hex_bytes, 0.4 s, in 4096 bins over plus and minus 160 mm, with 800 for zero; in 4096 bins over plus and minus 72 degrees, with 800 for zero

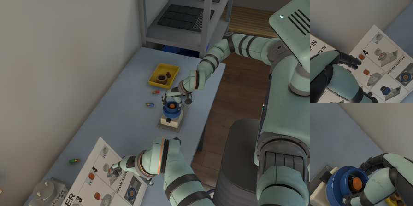R 43 887 824, 0 100 -1, -89 1 45, 49, tips 16 9 105, 20 70 105, 5 70 105. L -84 682 368, 0 100 0, 93 0 -37, 81, tips 13 10 103, 18 -89 104, 3 -90 105. Base. Camera 990, -3 73 69, 100 4 0

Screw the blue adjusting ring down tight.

8098008007FC8009E463A7F76C18348178D68128008CD8287FC7FC803800800800000800800800800800800800800800800800800
